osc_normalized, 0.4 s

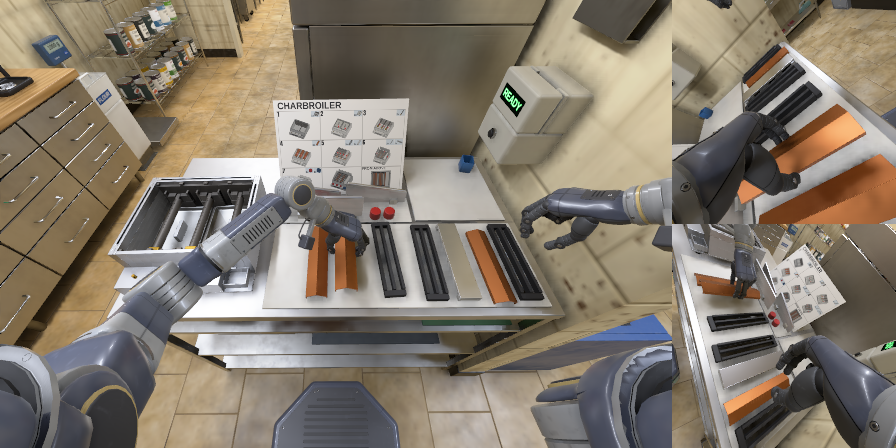R 396 -403 237, 0 0 -100, 77 64 0, 26, tips 15 27 125, 24 68 126, 6 67 126, -10 40 66, -21 39 60. L 474 -28 62, 0 0 -100, -1 100 0, 51, tips 15 -12 124, 24 -78 125, 6 -78 125, -10 -41 57, -21 -40 52. Base. Head 0 52. Camera 110 -2 648, 61 0 -79, 0 -100 0

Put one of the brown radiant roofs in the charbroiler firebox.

[-0.003, -0.001, 0.001, 0.000, 0.000, 0.000, 0.45, 0.000, 0.000, 0.000, 0.000, 0.000, 0.000, 0.000, 0.000, 0.000, 0.000, 0.000, 0.000, 0.000, 0.000, 0.000, 0.205, 0.465, 0.659, 0.130, -0.083, 0.023, 0.24, 0.000, 0.000, 0.000, 0.000, 0.000, 0.000, 0.000, 0.000, 0.000, 0.000, 0.000, 0.000, 0.000, 0.000, 0.000, 0.000, 0.000, 0.000, 0.000, 0.000]
